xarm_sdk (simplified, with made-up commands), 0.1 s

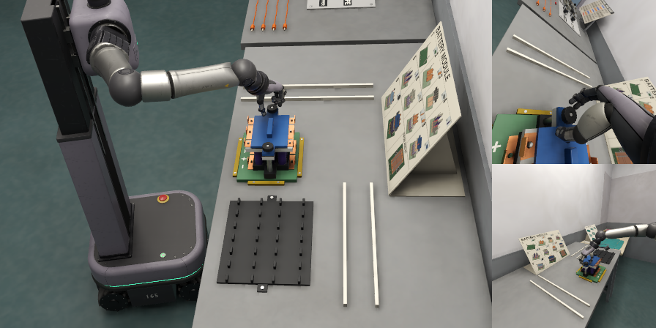R 501 -291 118, 1 0 -100, 77 64 0, 45, tips 12 10 104, 20 68 105, 5 68 105, -8 33 54. Base. Camera 407 -1789 1263, 0 74 -67, 99 -9 -9
arm.set_servo_cartesian([500.5, -290.9, 117.8, 179.8, 0.4, 130.1])
arm.set_gripper_position(476)
arm.move_thumb(11.9, 10.4, 104.0)
arm.move_index(20.3, 68.0, 105.1)
arm.move_middle(5.1, 68.3, 105.2)
arm.move_ring(-8.4, 33.5, 53.7)
base.move(0.0, 0.0, 0.0)

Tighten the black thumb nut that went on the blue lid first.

arm.set_servo_cartesian([500.4, -291.0, 120.0, 179.8, 0.4, 130.1])
arm.set_gripper_position(479)
arm.move_thumb(11.8, 10.0, 104.0)
arm.move_index(20.2, 68.0, 105.1)
arm.move_middle(5.0, 68.5, 105.0)
arm.move_ring(-8.4, 33.7, 54.9)
base.move(-0.1, 0.0, 0.0)
